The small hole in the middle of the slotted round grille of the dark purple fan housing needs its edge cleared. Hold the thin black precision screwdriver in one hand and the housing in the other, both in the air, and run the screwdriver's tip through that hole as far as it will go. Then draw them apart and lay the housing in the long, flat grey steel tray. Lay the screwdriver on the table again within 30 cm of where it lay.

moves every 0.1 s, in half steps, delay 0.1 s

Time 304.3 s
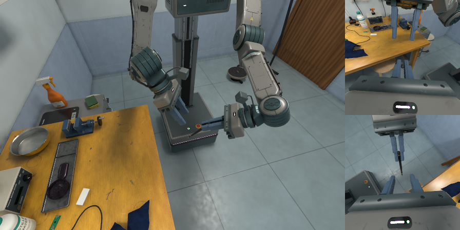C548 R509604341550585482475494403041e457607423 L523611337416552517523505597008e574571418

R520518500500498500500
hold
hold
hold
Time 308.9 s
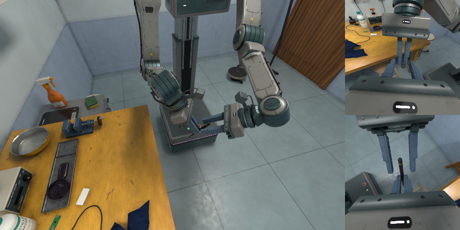C548 R519619338551585484477496403007e470610426 L522611337416552517523505597040e574570418

R482500504499496507500 L547468495
R460504506500494514500 L562458491
R425510511500488525500 L568454491
R397516514500486534500 L564458492
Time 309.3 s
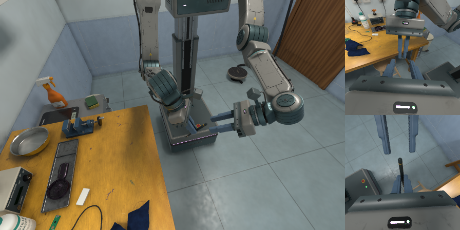C548 R515620339546587485479494402007e469610426 L530606336416552517523505597040e577570418

R377520517502482541500 L548466494
R370522518502482544500 L534474497
R367520518502482544500
R366520517502482544500
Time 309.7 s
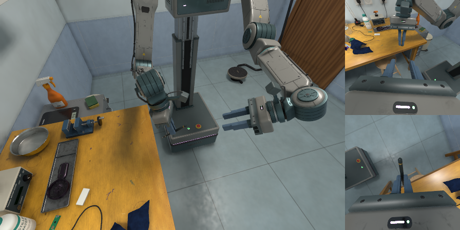C548 R494624341526596490492492401007e459609426 L539601334416552517523505597040e583568416

R367518515502480544500
R367518515500480545500 L501496504
R369518517500480545500
R369518517500482545500
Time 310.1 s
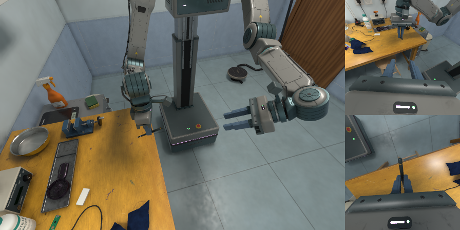C548 R470628343500600492506492400007e448608428 L539601334416552517523505597040e583567416

R369516514500482545500
R370520515502482544500
R378532512502484538500
R390546512502486533500
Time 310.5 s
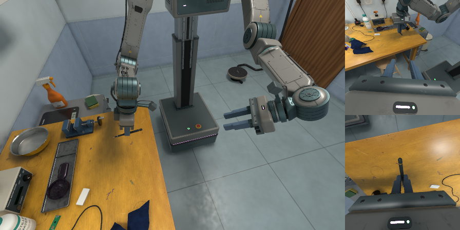C548 R447632346475597491519496402007e438607433 L539601334416552517523505597040e583567416

R412558509500490525500
R432564509500492517500
R455564509499496510500
R469560506
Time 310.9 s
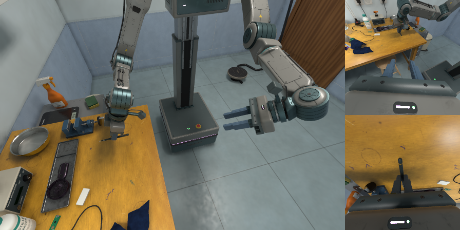C548 R431642347463592490525500403007e432607439 L539601334416552517523505597040e583567416

R479550504
R486542503
R492530503
R494520503500500500528
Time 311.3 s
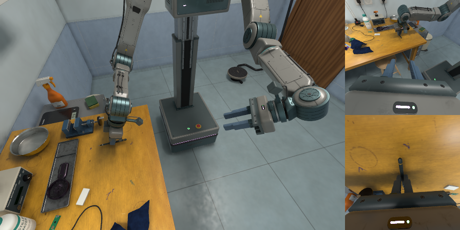C548 R427652348461592490525500403007e431608442 L539601334416552517523505597040e583567416

hold
hold
hold
hold
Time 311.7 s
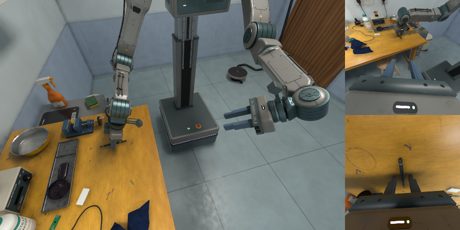C548 R427654348462592490525500403035e431608442 L539601334416552517523505597040e583567416

hold
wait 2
R506480503
R511460506500500500540
R518426507499500501540
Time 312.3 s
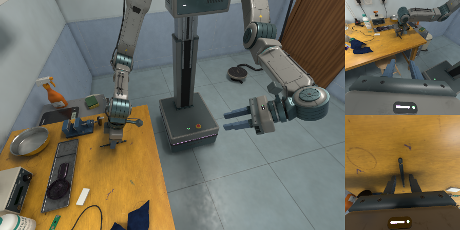C548 R427653348462592490525500403035e431608442 L539601334416552517523505597040e583567416

R526400508499500501540
R528392508499500501540
R527400510500500500519
R520422508
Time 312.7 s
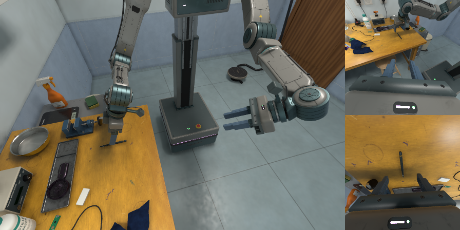C548 R431637349461591489526499403080e429607440 L539601334416552517523505597040e583567416

R514446506
R507470504 L501496504
hold
hold
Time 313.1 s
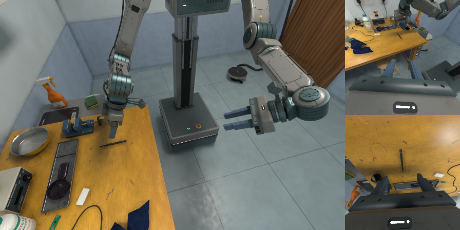C548 R433628349461592489526499403080e429605438 L539601334416552517523505597040e583567416

hold
hold
hold
hold
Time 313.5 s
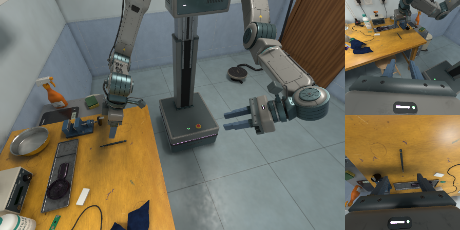C548 R433628349461592489526500403080e429605438 L539601334416552517523505597040e583568416

hold
hold
hold
hold
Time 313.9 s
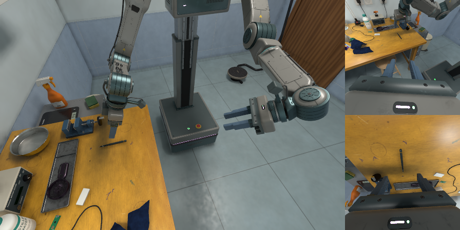C548 R433628349461592489526500403080e429605438 L539601334416552517523505597040e583568416

done
